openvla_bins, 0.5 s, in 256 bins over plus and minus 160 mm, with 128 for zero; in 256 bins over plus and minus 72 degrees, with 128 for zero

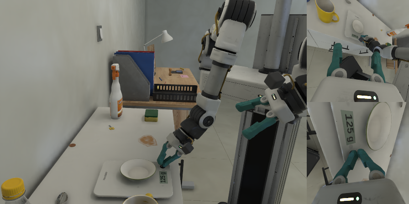R 30 192 766, -65 76 8, -72 -57 -40, 0. L 208 39 541, -75 46 48, 10 -64 76, 72. Camera 464, 3 -95 -32

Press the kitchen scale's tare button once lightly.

128 132 130 128 128 128 0 128 128 128 128 128 128 255
